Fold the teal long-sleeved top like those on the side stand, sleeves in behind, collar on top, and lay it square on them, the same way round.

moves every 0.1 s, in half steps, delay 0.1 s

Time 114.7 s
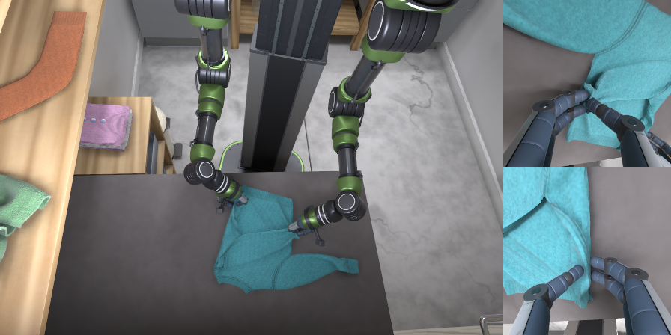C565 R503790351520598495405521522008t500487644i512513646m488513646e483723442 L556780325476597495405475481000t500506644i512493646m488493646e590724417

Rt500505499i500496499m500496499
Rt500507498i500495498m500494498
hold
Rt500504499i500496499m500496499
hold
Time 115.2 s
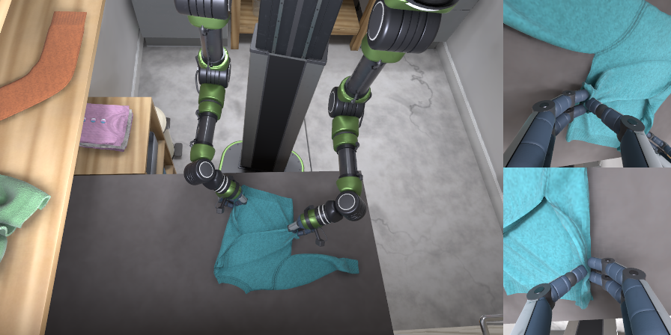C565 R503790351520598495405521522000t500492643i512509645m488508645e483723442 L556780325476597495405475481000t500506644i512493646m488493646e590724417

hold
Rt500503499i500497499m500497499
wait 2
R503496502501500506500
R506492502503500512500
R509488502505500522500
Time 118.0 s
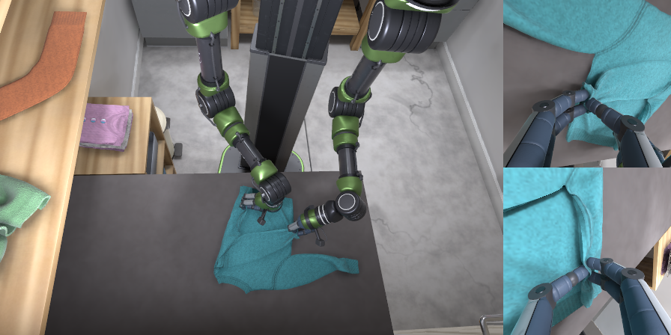C565 R514790349443581513421441518000t500493643i512508645m488507645e484725416 L556780325476597495405475481000t500506644i512493646m488493646e590724417

R510502500497500490500
R510502500497500488500
R504498501497500488500t500501500i500499500m500499500
R496494502t500494501i500504501m500504501
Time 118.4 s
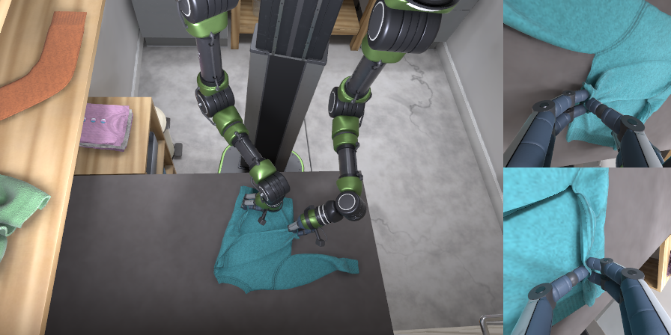C565 R516791349447584512418445519000t500493643i512508645m488507645e484725417 L556780325476597495405475481000t500506644i512493646m488493646e590724417

R493492502t500490503i500508502m500508502
R493494502500500497500t500490502m500509501
Ri500506501m500506501
hold
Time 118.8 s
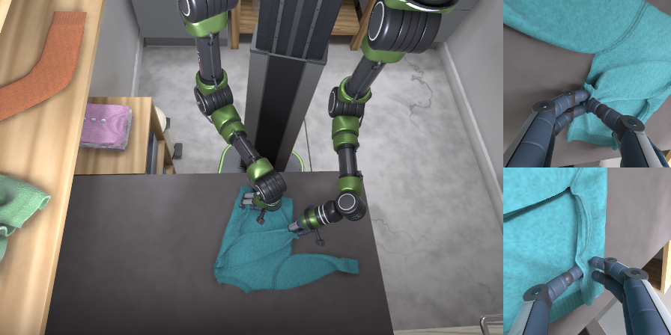C565 R515790349450586512417448519013t500484645i512514646m488514646e483725418 L556780325476597495405475481000t500506644i512493646m488493646e590724417

hold
R502498501498500499500
R507498501498500493500
R514498498497500488500
R520496498495500481500
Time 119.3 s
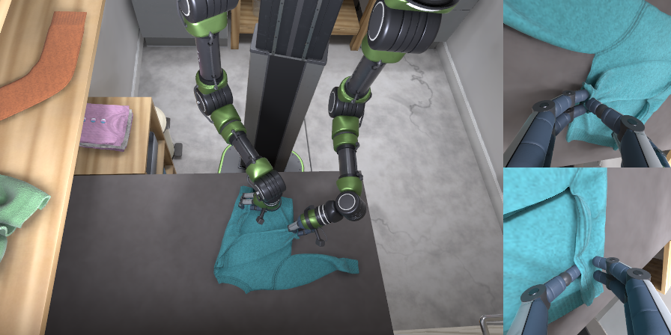C565 R515790349450586511416449519016t500483645i512516646m488516647e483725419 L556780325476597495405475481000t500506644i512493646m488493646e590724417

R522492497494500475500
R518484496494500469500
R511476499490500467500m500501500
R502470501491500470500
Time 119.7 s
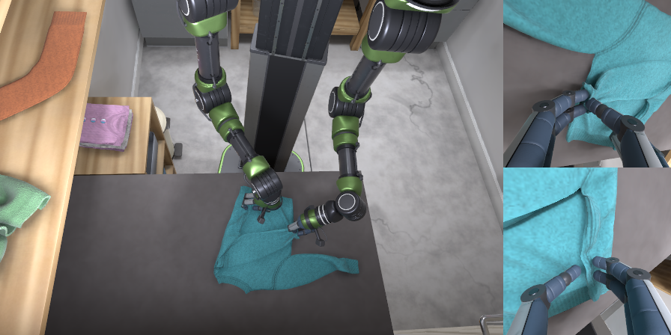C565 R519789348461592509411460520016t500483645i512516646m488516647e481725421 L556780325476597495405475481000t500506644i512493646m488493646e590724417

R493468502493500474500t500499500i500501500
R484466500496500476500m500501500
R477462497494500475500t500498500i500502500m500502500
R468460495494500475500t500499500
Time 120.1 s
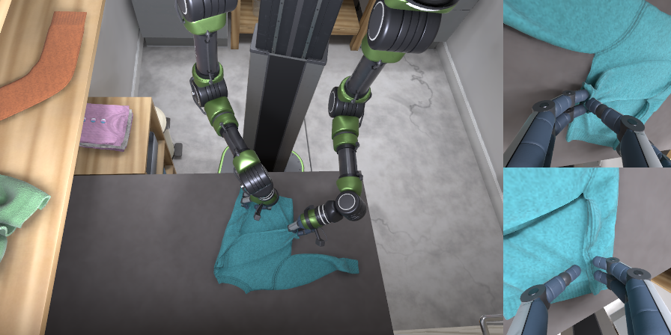C565 R519785348476597505406475522018t500482645i512517646m488517647e478725427 L556780325476597495405475481000t500506644i512493646m488493646e590724417

R459456493493500474500t500498500i500502500m500502500
R446458485494500475500
R434460474495498478500t500498500i500503500m500502500
R421464461496496479500i500502500m500502500
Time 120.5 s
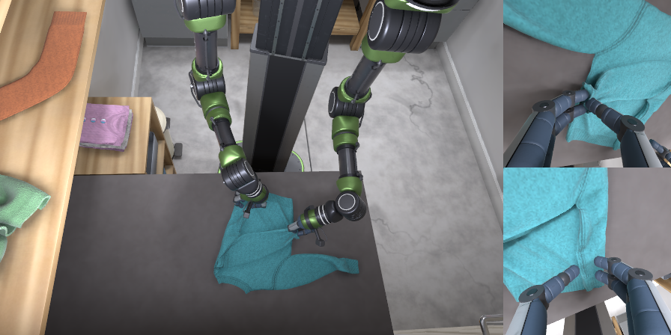C565 R513778346489599502403489522021t500480645i512518647m488519647e478725432 L556780325476597495405475481000t500506644i512493646m488493646e590724417

R411466448496494482500t500498500i500503500m500503500
R403470436497492485500t500498500
R398472430496490486500t500497500i500502500m500503500
R396476426496490486500
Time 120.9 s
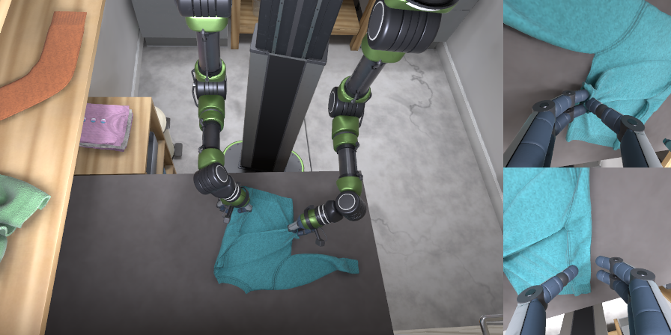C565 R501773339500600500402500520026t500478646i512521647m488521647e481725428 L556780325476597495405475481000t500506644i512493646m488493646e590724417

R396480426497490488500t500498500i500502500m500502500
R400482426497492488500
R403484429499492489500t500498500i500502500m500502500
R408484430499492489500m500501500
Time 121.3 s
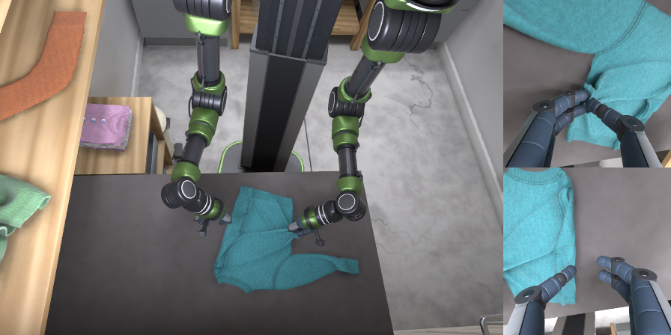C565 R485770327508600499401508515030t500476646i512523647m488523647e479725414 L556780325476597495405475481000t500506644i512493646m488493646e590724417

R408486430499492489500i500502500m500502500
R412488431499492489500t500499500
R418490433499492489500t500499500
R429492439499492492500
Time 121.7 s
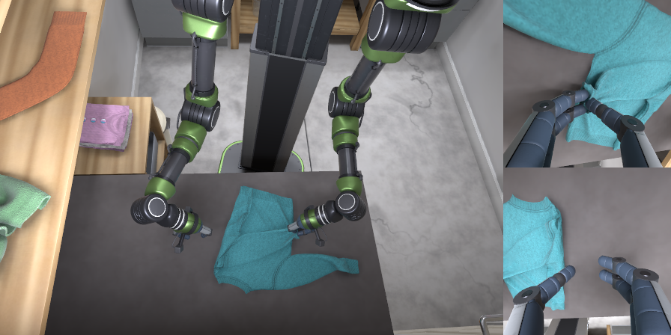C565 R469768314516599499402516510034t500474646i512525647m488525647e471721396 L556780325476597495405475481000t500506644i512493646m488493646e590724417

R438492446498494493500t500499500i500501500
R448494456499494494500
R459496465498496496500
R475498477
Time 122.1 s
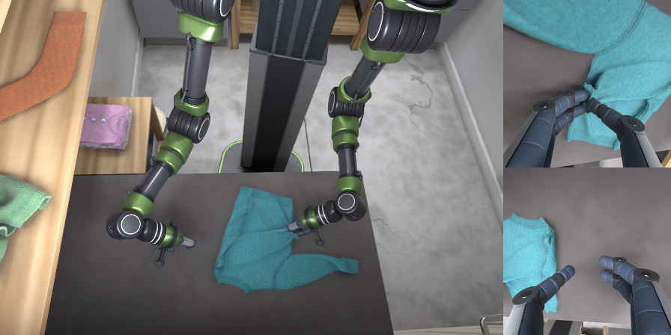C565 R461767306520598499402520506035t500473646i512526647m488525647e466718388 L556780325476597495405475481000t500506644i512493646m488493646e590724418

hold
R495498496
hold
hold
